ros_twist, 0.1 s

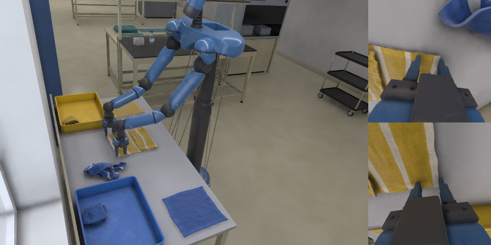R 599 -87 848, 0 0 -100, 100 6 0, 45. L 583 155 847, 0 0 -100, 100 6 0, 45. Base. Camera 951 1563 2045, -43 -73 -54, -89 44 11

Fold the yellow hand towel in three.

right_twist: {linear: {x: 0.002, y: 0.000, z: -0.041}, angular: {x: 0.00, y: 0.00, z: 0.00}}
right_gripper: {position: 0.045}
left_twist: {linear: {x: -0.009, y: 0.004, z: -0.040}, angular: {x: 0.00, y: 0.00, z: 0.00}}
left_gripper: {position: 0.045}
cmd_vel: {linear: {x: 0.000, y: 0.000}, angular: {z: 0.00}}
